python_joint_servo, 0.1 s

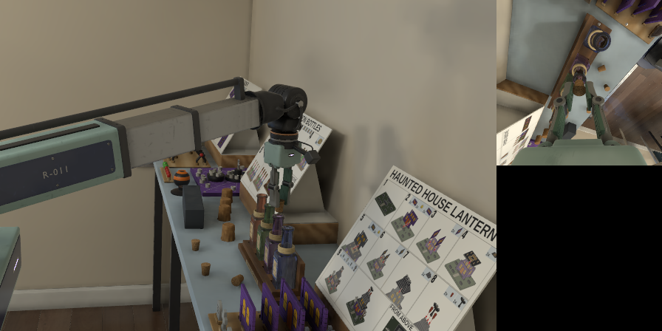R joints -27 98 140 140 0 -98 87, 704 331 1005, 0 0 -100, -87 -50 0, 21. Torso joints 633. Base. Camera 315 -989 1429, 22 94 -25, 98 -21 5
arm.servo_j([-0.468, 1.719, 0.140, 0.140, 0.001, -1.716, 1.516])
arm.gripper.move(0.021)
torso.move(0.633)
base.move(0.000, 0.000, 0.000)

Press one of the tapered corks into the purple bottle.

arm.servo_j([-0.468, 1.702, 0.139, 0.139, 0.002, -1.698, 1.515])
arm.gripper.move(0.010)
